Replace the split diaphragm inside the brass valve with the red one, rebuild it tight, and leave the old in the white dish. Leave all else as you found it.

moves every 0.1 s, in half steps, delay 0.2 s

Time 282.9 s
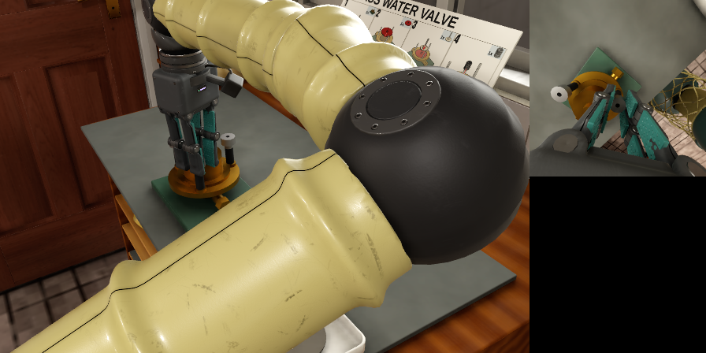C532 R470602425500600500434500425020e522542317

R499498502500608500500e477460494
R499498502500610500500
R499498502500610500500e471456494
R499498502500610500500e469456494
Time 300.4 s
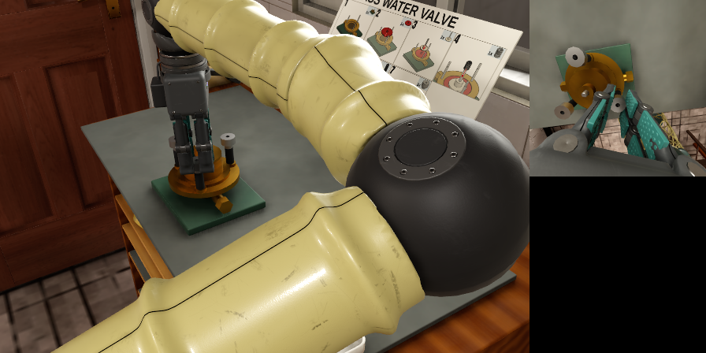C532 R470603425500600500498500400020e526551319

R497500503500606500500
R497500503500604500500e484464494
R499500502500604500500
R499500502500604500500e481462493
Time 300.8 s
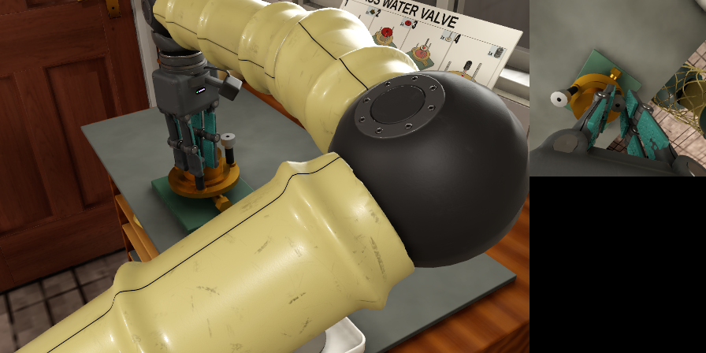C532 R470603425500600500427500431020e523543317

R499500502500606500500
R497500503500606500500e477462494
R497500503500604500500
R497500503500604500500e474458495
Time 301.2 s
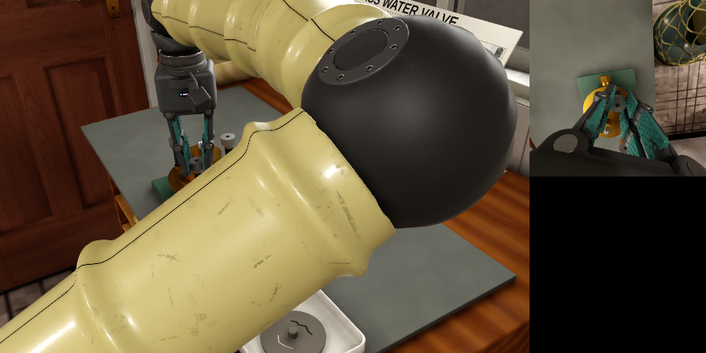C532 R470603425500600500400500503020e518535316

R497500503500606500500
R497500503500606500500e469456494
R497500503500604500500
R497500503500604500500e462454497
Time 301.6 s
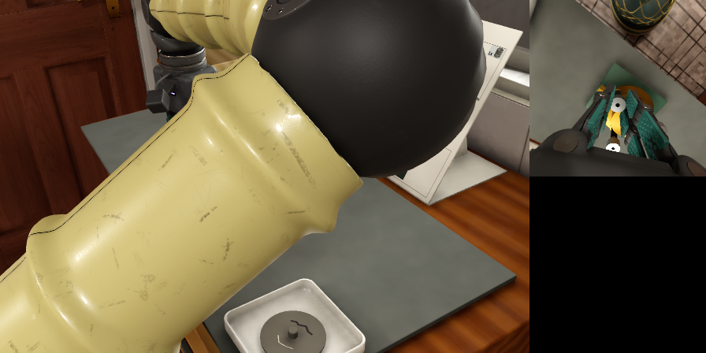C532 R470603425500600500432500573020e512525315

R497500503500604500500
R497500503502604499500e456452498
R497500503502602499500
R497500503500586500500e459458502
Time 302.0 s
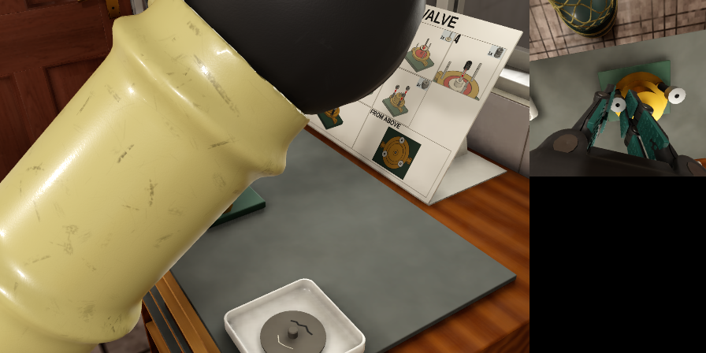C532 R471603425500600499503501600020e504516314

R497498503500564500500
R497498503500534500500
R497498503502512499500
hold
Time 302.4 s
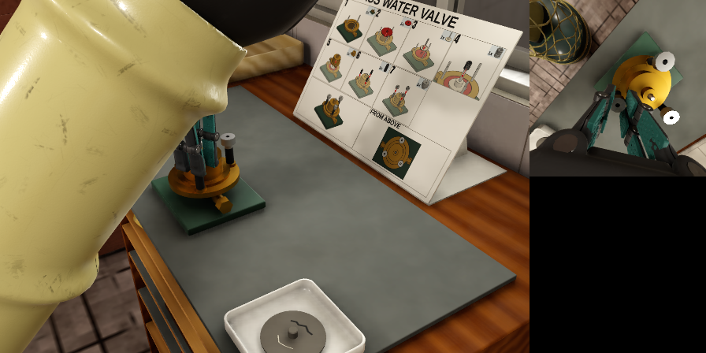C532 R471603425500600499556500583020e496507315

hold
R497498503501546502500e475480501
R497498503501588502500e449460505
R497498503502586499500e447460505
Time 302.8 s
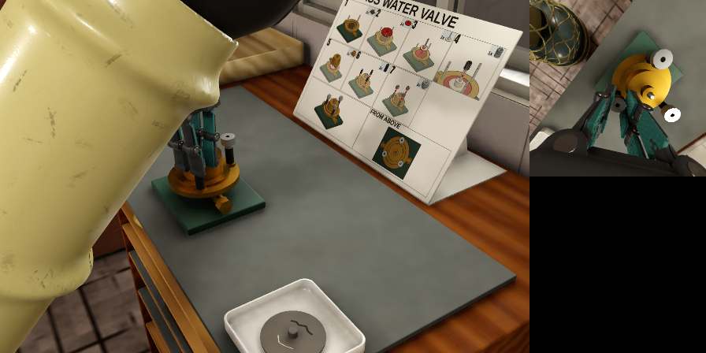C532 R471603425500600499561500579020e495506315

R497498503501564498500
R495500504500554500500e429454513
R495500504500554500500e378432525
R495500504500542500500e383440526
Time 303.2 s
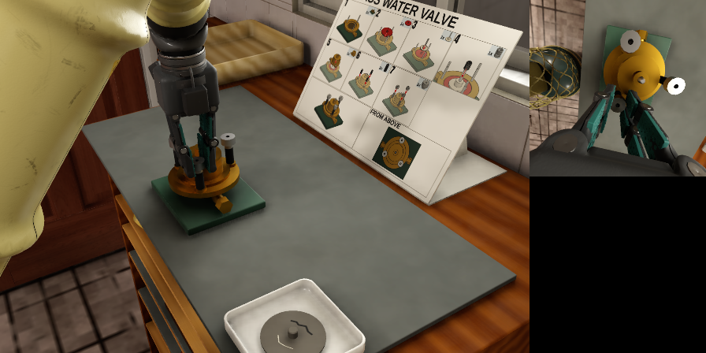C532 R471603425500600500593500536021e485499315

hold
R497498503500508500500
hold
R497498503502502499515
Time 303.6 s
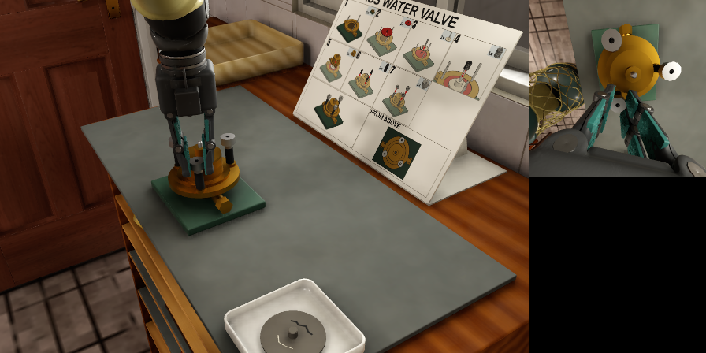C532 R471603425500600499599500514021e467489319

R497498503502500499509e490496503
R497498503500494500500e485494505
R499500502500466500500e512506499
R498500501500426500500e557524487
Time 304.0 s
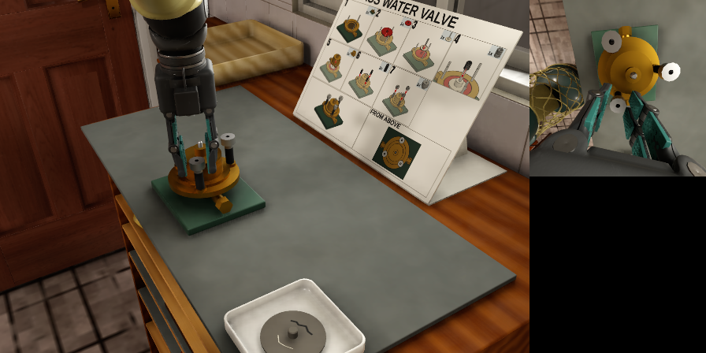C532 R470603425500600500599500514029e466488319

R501502498500400500500
R502500499500394500500e586546481
R498500501500392500500
R500500500500392500481e578554488
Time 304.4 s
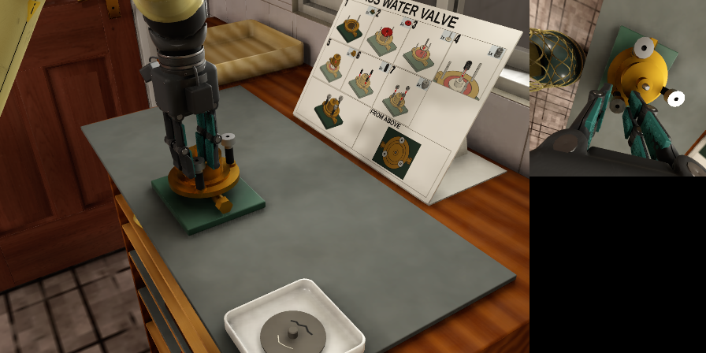C532 R470603425500600500575500566030e474492318

R502500499500422500500
R500500500500466500500
hold
hold
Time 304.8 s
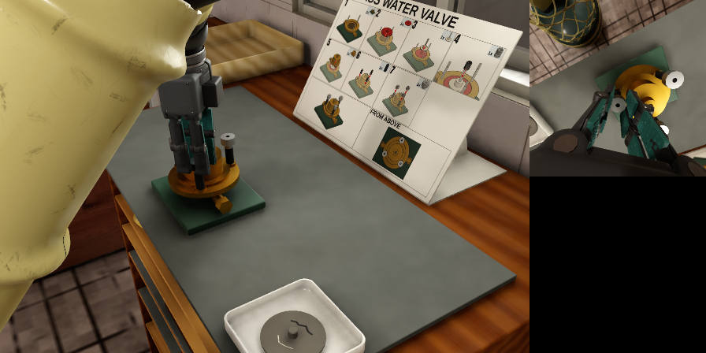C532 R471603425500600500520500598020e490502315

R497500503500500500500
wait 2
R497500503500534500500e482486503
R497500503500570500500
R497500503500586500500e442460509
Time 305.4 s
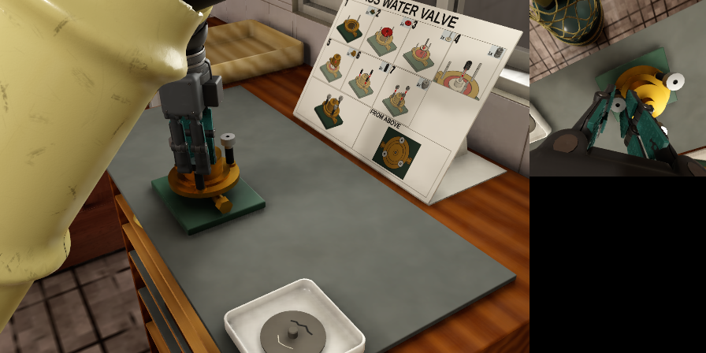C532 R471603425500600500519500598020e490503315

R497498503502582499500
R497498503502556499500
R497498503500526500500
hold
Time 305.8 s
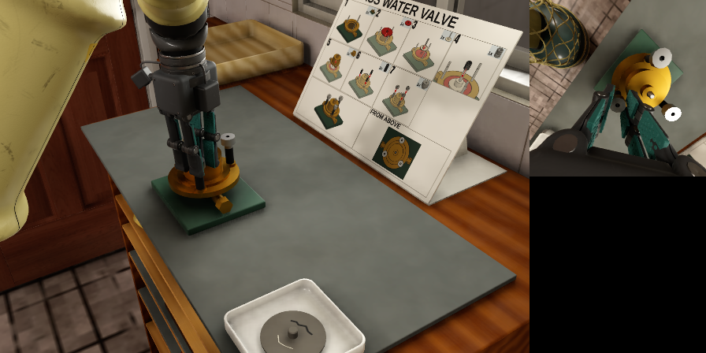C532 R471603425500600500565500576021e480496316

hold
R497498503502506499515
R497498503502504499509
R497498503500504500500
hold
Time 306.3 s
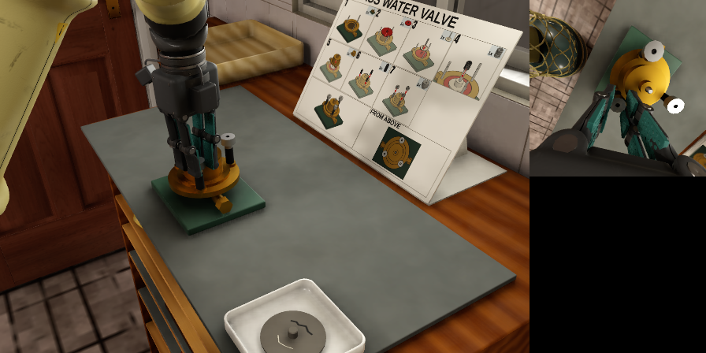C532 R471603425500600500572500570021e478494317

hold
hold
hold
hold
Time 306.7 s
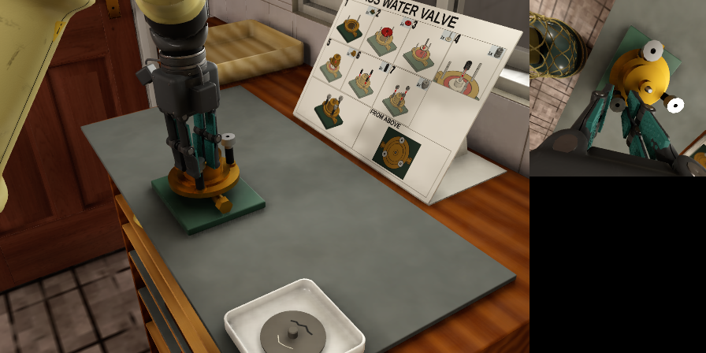C532 R470603425500600500572500569030e478494317

hold
hold
hold
R500490500e505500494
R500478500e503498491
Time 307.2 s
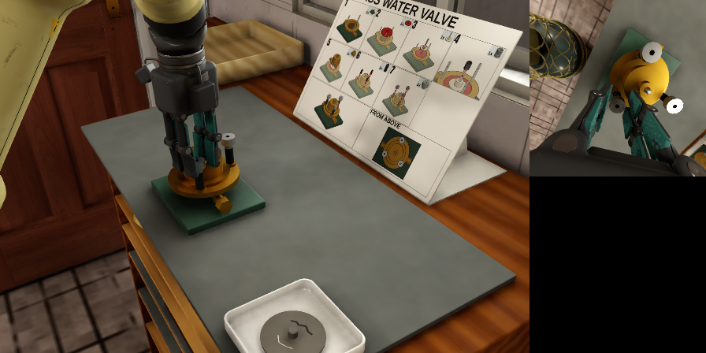C532 R470603425500600500573500569030e477494317

R498468501e499494488
R498458501500496500500e496494487
R497440505500480500500e505498482
R497422509500462500540e514504483
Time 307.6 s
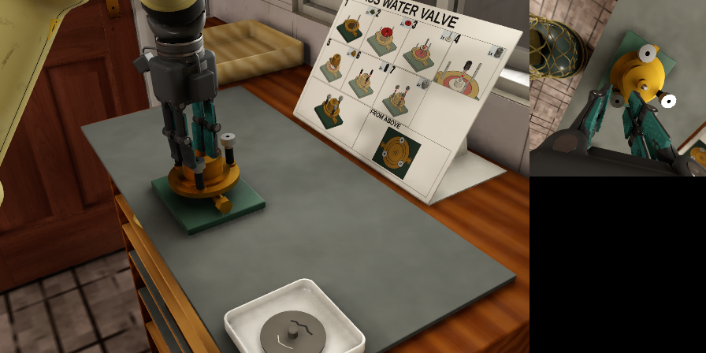C532 R470598426500600500573500569030e478494315

R492408521500454500540e512506492
R486404531500452500540e507508508
R482418539500452500540e507510523
R483438541500452500540e508514533
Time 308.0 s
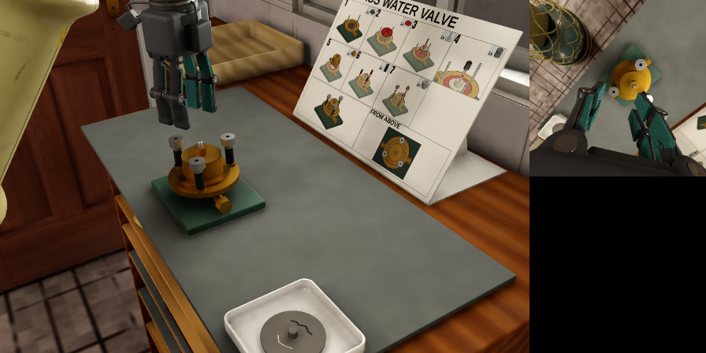C532 R469580429500600500551500586064e479494312

R486468537500452500528e512518534
R488490529500456500500e515520531
R492500517500472500500e512514519
R497502505500490500500
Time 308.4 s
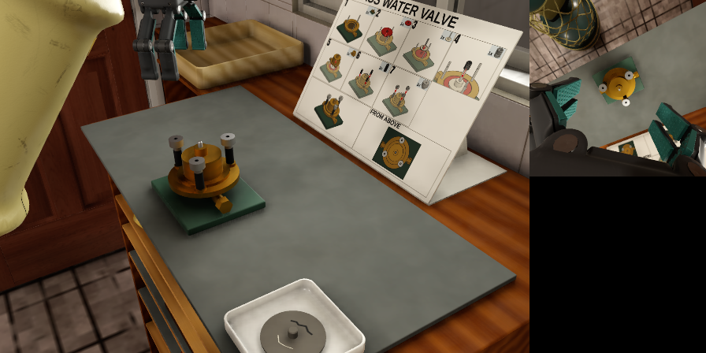C532 R466569437500600500518500598112e481497317

hold
hold
hold
hold
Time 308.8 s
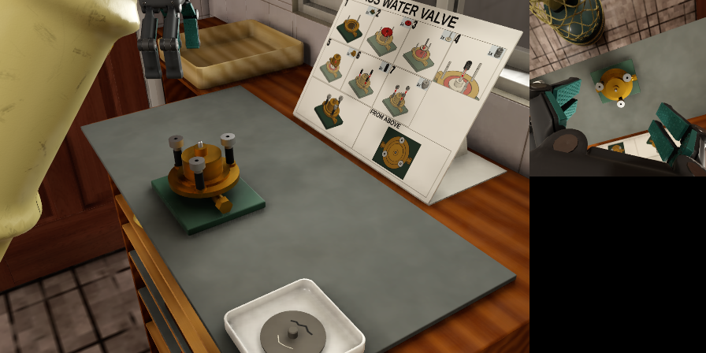C532 R465569438500600500509500600112e483498320

hold
hold
hold
hold
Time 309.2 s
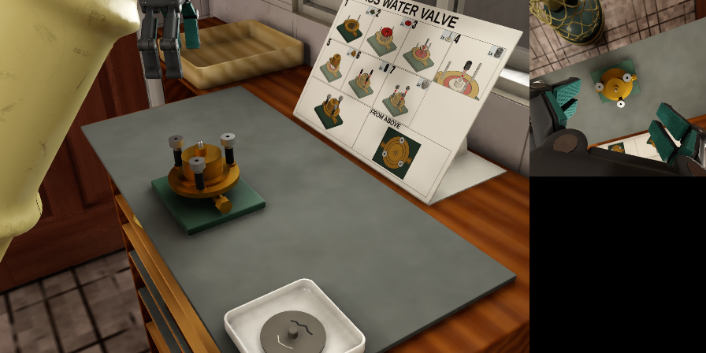C532 R465569438500600500509500600112e483498320

hold
hold
hold
hold
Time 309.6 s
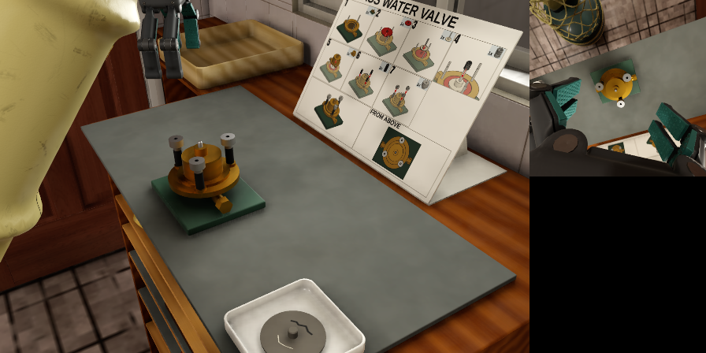C532 R465569438500600500509500600112e483498320

done
